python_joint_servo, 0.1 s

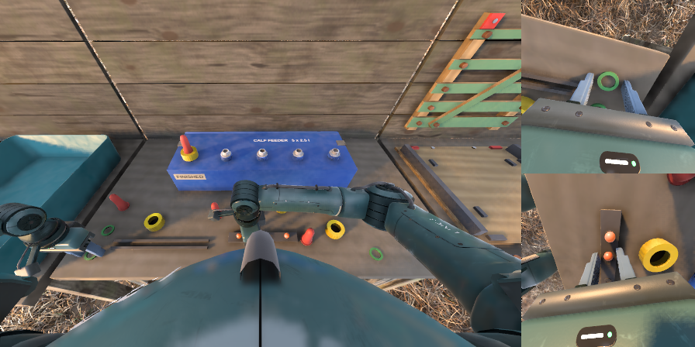R joints 56 11 -87 101 56 -93 163, 328 34 26, 0 0 -100, 96 26 0, 30. L joints 51 94 -89 103 83 -52 12, 282 511 12, 0 0 -100, -1 100 0, 51. Torso joints 429. Base. Head 0 48. Camera 108 -1 556, 67 0 -74, 0 -100 0
right.servo_j([0.970, 0.186, -1.518, 1.764, 0.982, -1.615, 2.850])
right.gripper.move(0.030)
left.servo_j([0.888, 1.643, -1.559, 1.805, 1.443, -0.911, 0.211])
left.gripper.move(0.051)
torso.move(0.429)
base.move(0.000, 0.000, 0.000)
head.move(-0.001, 0.835)

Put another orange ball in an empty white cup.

right.servo_j([0.970, 0.185, -1.517, 1.764, 0.982, -1.616, 2.851])
right.gripper.move(0.011)
left.servo_j([0.885, 1.637, -1.563, 1.800, 1.439, -0.905, 0.214])
left.gripper.move(0.027)
head.move(0.000, 0.833)
